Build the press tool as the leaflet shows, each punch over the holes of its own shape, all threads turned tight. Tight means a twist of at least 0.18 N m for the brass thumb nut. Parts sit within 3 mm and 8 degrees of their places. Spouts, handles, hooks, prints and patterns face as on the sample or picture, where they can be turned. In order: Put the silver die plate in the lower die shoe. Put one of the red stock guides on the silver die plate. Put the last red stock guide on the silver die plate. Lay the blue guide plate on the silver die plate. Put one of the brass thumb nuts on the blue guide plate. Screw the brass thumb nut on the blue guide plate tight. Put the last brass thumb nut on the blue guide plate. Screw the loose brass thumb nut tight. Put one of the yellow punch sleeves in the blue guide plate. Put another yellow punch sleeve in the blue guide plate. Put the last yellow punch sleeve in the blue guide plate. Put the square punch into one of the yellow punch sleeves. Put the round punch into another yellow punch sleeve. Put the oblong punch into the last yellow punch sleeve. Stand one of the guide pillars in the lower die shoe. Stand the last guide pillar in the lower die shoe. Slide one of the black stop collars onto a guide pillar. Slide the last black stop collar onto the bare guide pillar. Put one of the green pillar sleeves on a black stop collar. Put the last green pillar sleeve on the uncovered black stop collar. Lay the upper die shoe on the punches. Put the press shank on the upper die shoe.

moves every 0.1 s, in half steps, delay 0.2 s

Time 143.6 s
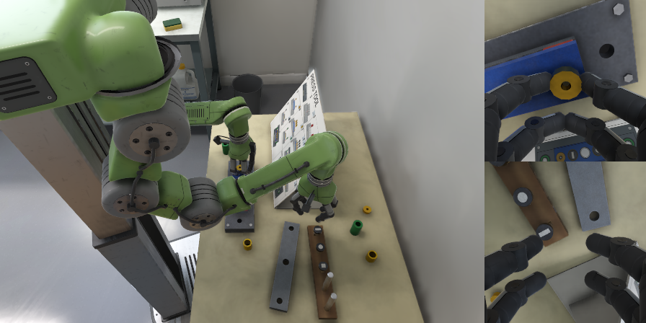C551 R538690361500600500411500546035t518474646i518525646m482525646r482474647e467648341 L490709413506600497543500590019t519517646i518483646m482495642r482506642e413656436

L487500491498610499500t500489496i500518493m500505498r500495498
L486500493498610499500t500491497i500516494m500503499r500497499
L487500495500610500500t500492497i500515494m500502499r500498499
L485500499500612500500i500514495m500501499r500499499
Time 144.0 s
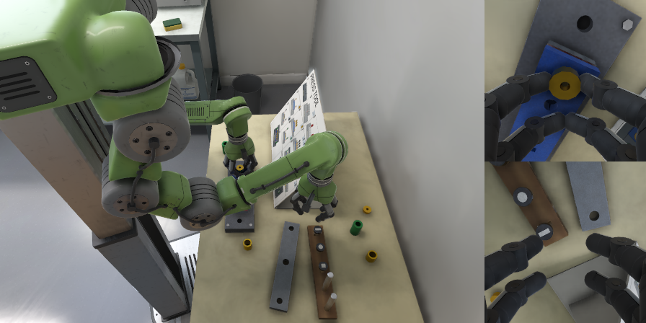C551 R538690361500600500411500546035t518474646i518525646m482525646r482474647e467648341 L487709411502600493596500529019t518517646i518482646m482494643r482506642e413655436

L485500503500612500500t500493498i500513496m500500499r500500501
L486500506500610500500t500494498m500499500
L487500507500610500500m500501500r500499500
L490500511500610500500m500501500r500499499
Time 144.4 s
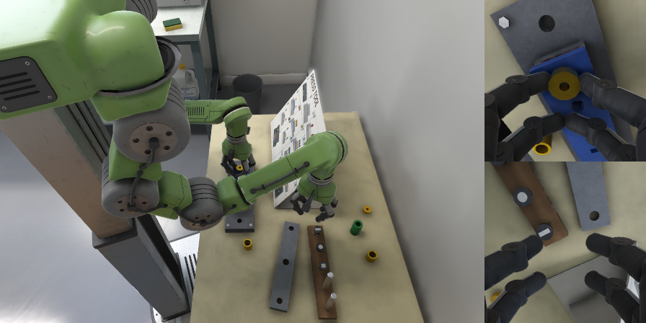C551 R538690361500600500411500546035t518474646i518525646m482525646r482474647e467648341 L484709412496600495580500440020t519517646i518481647m482493643r482508644e413651436

L491500513500610500500i501513496m500500501r500500499
L495500513500610500500t500495498i501512496r500501500
L499500515500612500500i501511496m500499500
L502500514500610500500r500501501
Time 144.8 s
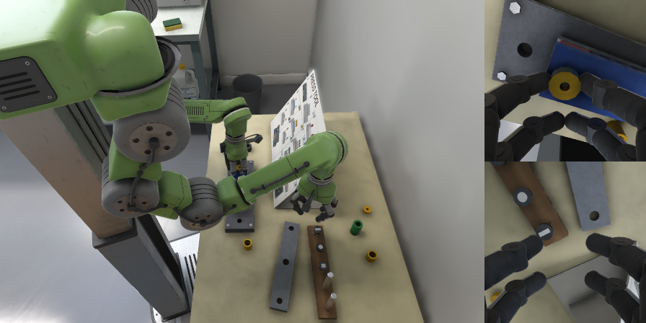C551 R538690361500600500411500546035t518474646i518525646m482525646r482474647e467648341 L482709415493600500510500401020t519517646i518481647m482492644r482508643e413648437

L504500513500608500500i501511496
L506500510500596500500t500492497i501514495m500502499r500498499
L505500507500580500500t500491497i501515495m500503499r500496498
L504500505500546500500t500490497i501516495m500504499r500496498
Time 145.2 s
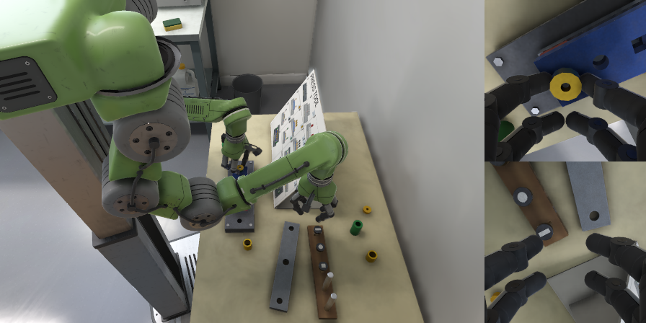C551 R538690361500600500411500546035t518474646i518525646m482525646r482474647e467648341 L483709418494600504443500418020t518518646i518482646m482492643r482509644e413646437

L502500501500516500500
Li501514495
L498500499t500491496i501512495m500501499r500499499
Lt500493498i501509497m500500499r500499500
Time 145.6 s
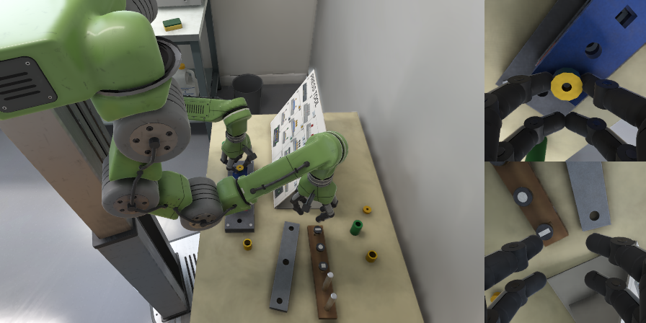C551 R538690361500600500411500546035t518474646i518525646m482525646r482474647e467648341 L484709419496600505422500438019t518518647i518483647m482494643r482507643e413645436

L498498499t500498499i500503499m500501500r500499500
L498496499t500501500i500500501m500500501r500501500
Lt500501500i500499500m500499500
L498498499500496500500t500502500i500499500m500498500r500502500
L497500496500476500500t500502500i500498499m500497500r500503500
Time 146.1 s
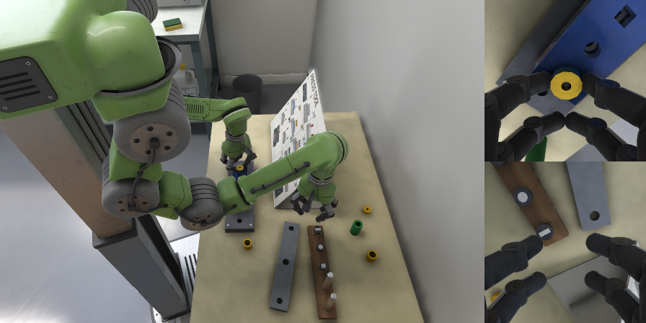C551 R539690361500600500411500546035t518474646i518525646m482525646r482474647e467648341 L484708419496600506422500437022t518519647i518481647m482493643r482508643e412645437

L494500495500452500500t500505500i500495499m500491501r500509501
L491500491500422500500m500488502r500511502
L491500486500398500500t500502500i500497500m500488503r500511503
L495500484500390500500r500508502
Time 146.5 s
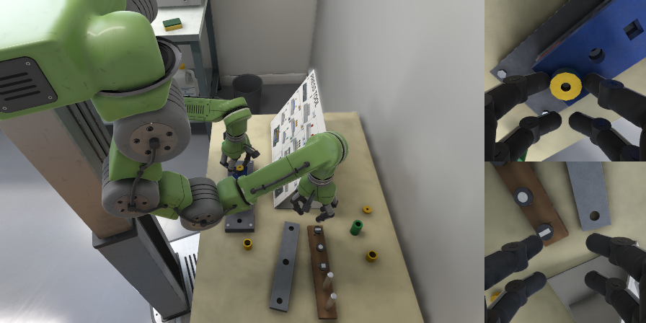C551 R538690361500600500411500546035t518474646i518525646m482525646r482474647e467648341 L483708417494600504449500414031t518524647i518477646m482486644r482515644e413646437

L497500485500388500500m500495501
L499500484500388500500r500503501
L504498484500388500500m500498500
L507498486500388500500
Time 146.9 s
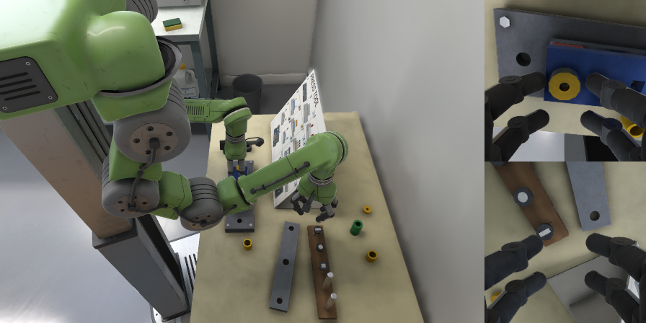C551 R538690361500600500411500546035t518474646i518525646m482525646r482474647e467648341 L482709414493600499519500402032t518524647i518476647m482478646r482523646e413648436

L510500489500386500500
L513500493500386500500
L513500496500388500500
L513500498500388500500
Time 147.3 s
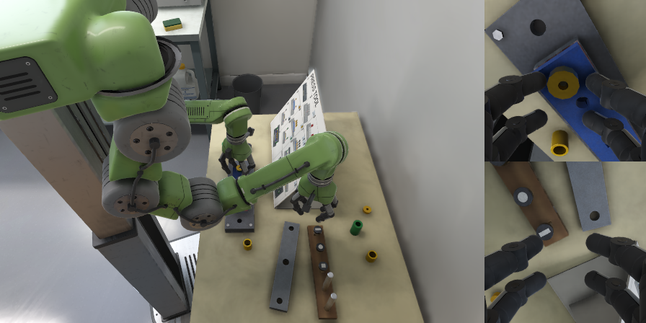C551 R538690361500600500411500546035t518474646i518525646m482525646r482474647e467648341 L484709411496600494586500450032t518524647i518476647m482476646r482524647e413652436

L513500500500388500500
L514498503500386500500
L512498506500386500500
L511500510500388500500
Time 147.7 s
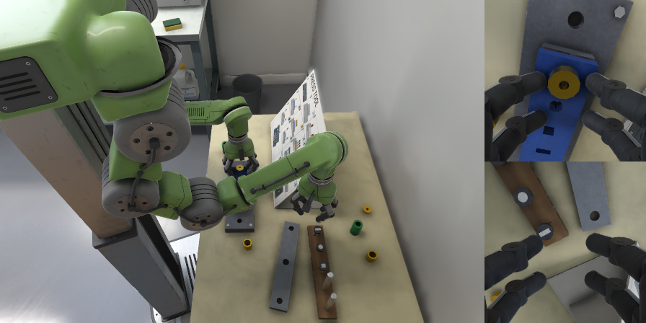C551 R538690361500600500411500546035t518474646i518525646m482525646r482474647e467648341 L488709411502600493595500531032t518524647i518476647m482476646r482524647e413655436

L507500513500388500500
L506498514500386500500
L502498514500388500500
L499500515502388501500
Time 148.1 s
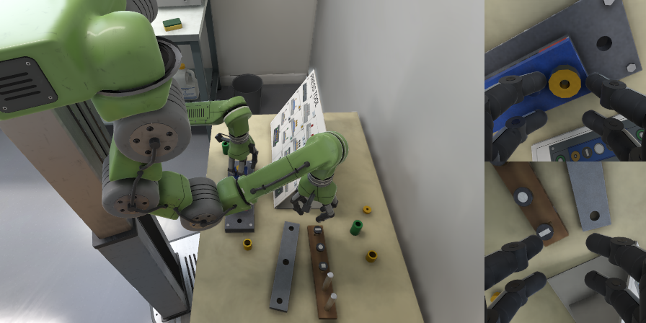C551 R539690361500600500411500546035t518474646i518525646m482525646r482474647e467648341 L490709414506600497539500592032t518524647i518476647m482476646r482524647e413657436

L495500513502388501500
L491500513500388500500
L491498513501390498500
L488500510500400500500
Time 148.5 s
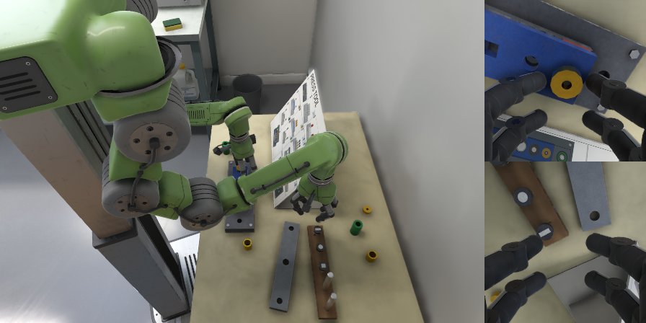C551 R539690361500600500411500546035t518474646i518525646m482525646r482474647e467648341 L490709417506600503457500590032t518524647i518476647m482476646r482524647e413658436

L487500507500418500500
L494498503500454500500
L497500501500484500500
L498500499
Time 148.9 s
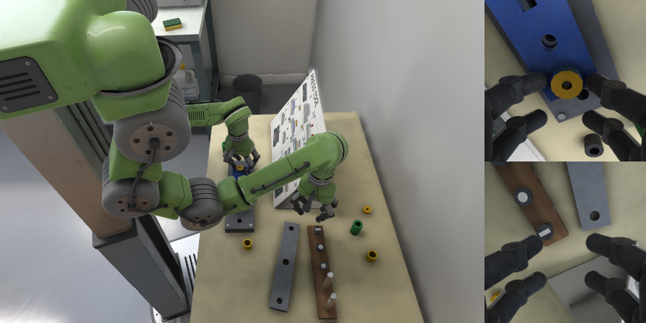C551 R538690361500600500411500546035t518474646i518525646m482525646r482474647e467648341 L488708419503600506409500542032t518524647i518476647m482476646r482524647e413659436

hold
L498498499500504500500t500496500i500503500m500502501r500497500
L498500499500510500500t500491500i500508500m500507501r500491500
L500500500500516500500t500488500i500512500m500511500r500488500
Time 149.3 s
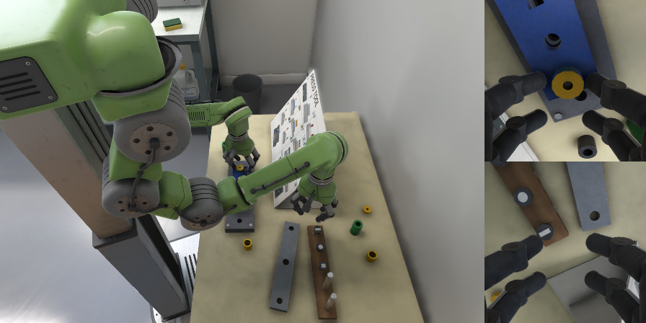C551 R539690361500600500411500546035t518474646i518525646m482525646r482474647e467648341 L488709419503600506409500541032t518524647i518476647m482476646r482524647e414659436

L503498499500528500500t500497499i500503499m500503499r500497499
L505500496500544500500t500489494i500515493m500514493r500487493
L508500493501564498500t500478488i500529483m500525485r500475485
L509498491501582498500t500472485i500537478m500533480r500468480
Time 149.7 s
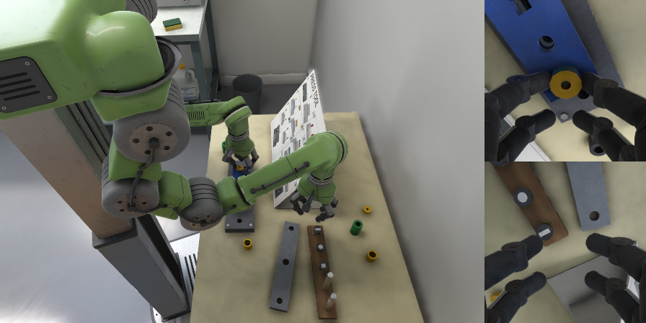C551 R538690361500600500411500546035t518474646i518525646m482525646r482474647e467648341 L489709419504600506420499560021t519519647i518482646m482485645r482514645e414659436

L506498488498590499500m500523486r500477486
L505498487498592499500t499471485i500537479m500524486r500476486
L502496488500592500500
L502496488500588500500
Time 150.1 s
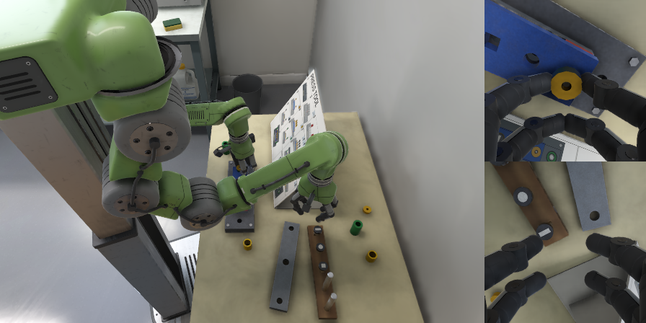C551 R538690361500600500411500546035t518474646i518525646m482525646r482474647e467648341 L490709417507600502465500593018t519517646i518484645m482495640r482505640e413658436

L500498487500578500500
L499496488500570500500
L497496489500572500500
L497496489500576500500
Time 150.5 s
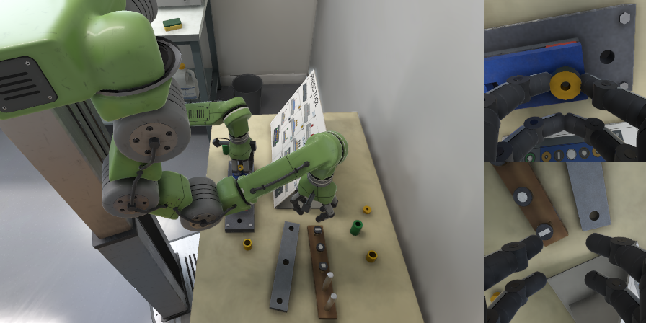C551 R538690361500600500411500546035t518474646i518525646m482525646r482474647e467648341 L490709414507600499526500596018t518517646i518483645m482495641r482504641e413657436

L494496490500578500500
L492496489500578500500
L491498491500578500500t500473486i500539477
L490496493500578500500
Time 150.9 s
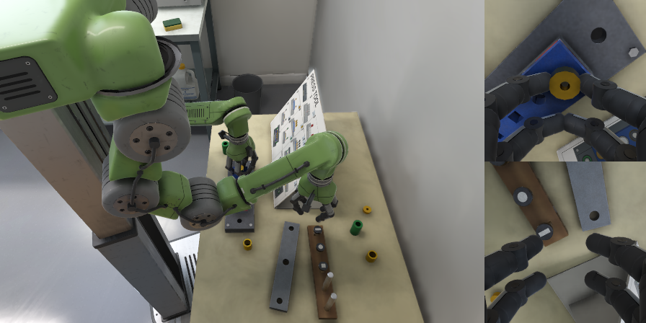C551 R538690361500600500411500546035t518474646i518525646m482525646r482474647e467648341 L489709412505600495574500567018t518516646i518483646m482495641r482504641e413656436

L489496494500578500500
L488498496500578500500
L488498498500578500500
L489496499500578500500
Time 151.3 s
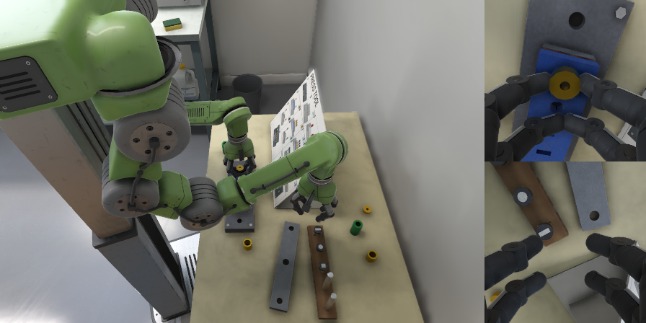C551 R538690361500600500411500546035t518474646i518525646m482525646r482474647e467648341 L487709411500600493600500507018t519516646i518483646m482495641r482504641e413655436

L488496501500578500500
L489498503500580500500
L491498504500580500500
L490496506501578498500
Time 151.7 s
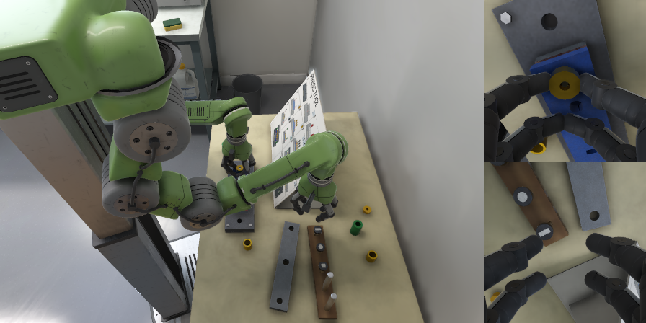C551 R538690361500600500411500546035t518474646i518525646m482525646r482474647e467648341 L484709411497600494590500456018t519516646i518483646m482495641r482504641e413653436

L492496507501578498500
L494498508500578500500
L495498509500580500500
L497496510500580500500
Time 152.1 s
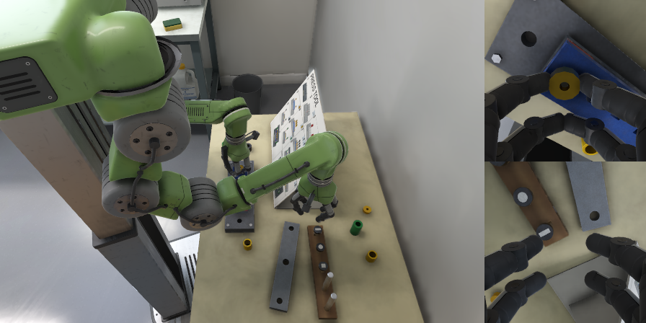C551 R538690361500600500411500546035t518474646i518525646m482525646r482474647e467648341 L483709413494600497550500413018t518516646i518482646m482495641r482504641e413651437

L497496510500578500500
L499498511501576498500
L502498510501570498500
L501498507500556500500
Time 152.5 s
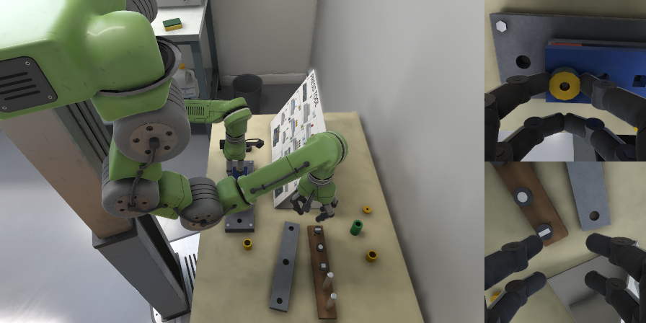C551 R538690361500600500411500546035t518474646i518525646m482525646r482474647e467648341 L482709416493600501486500401018t518516646i518483646m482495641r482504641e413649437

L500496504500532500500
hold
L500498500
hold
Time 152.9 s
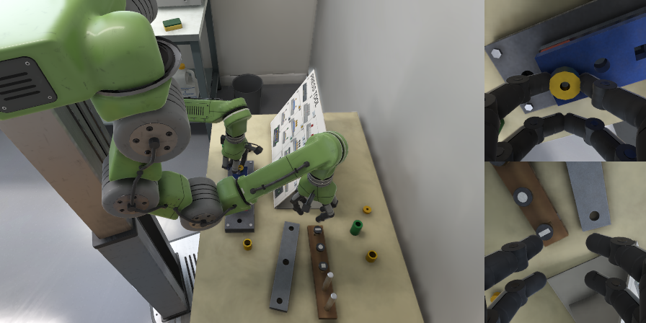C551 R538690361500600500411500546035t518474646i518525646m482525646r482474647e467648341 L482709417493600503461500408018t519516646i518483646m482495641r482504641e413648437

L500496500498508499500
L503498504498540499500
L505498507500568500500
L503496506501550498500
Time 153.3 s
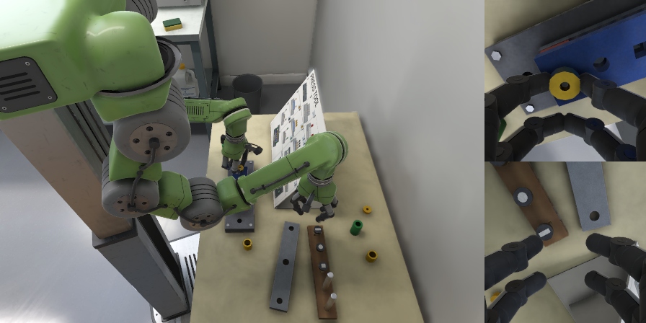C551 R538690361500600500411500546035t518474646i518525646m482525646r482474647e467648341 L482709417494600503449500414018t519516646i518483646m482495641r482504641e412647436

L502496501501520498500
hold
hold
L500496500t499479491i500531485m500519490r500482490
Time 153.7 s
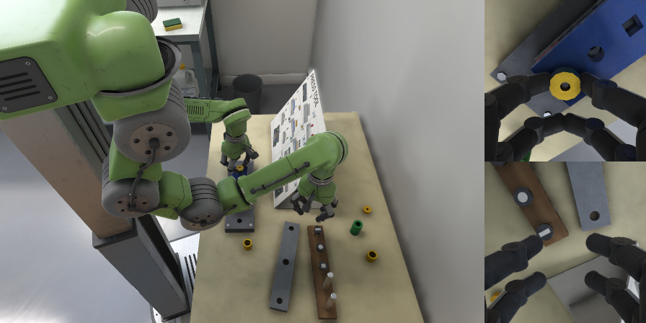C551 R538690361500600500411500546035t518474646i518525646m482525646r482474647e467648341 L483709418495600505431500427018t519516646i518483646m482495641r482504641e412646437

L500494500t500493497i500511496m500507497r500493497
Lt500501500i500499500m500499500r500501500
hold
L498496499t500501500i500498500m500499500r500501500
L496498498500496500500t500501500i500498500m500498500r500502500
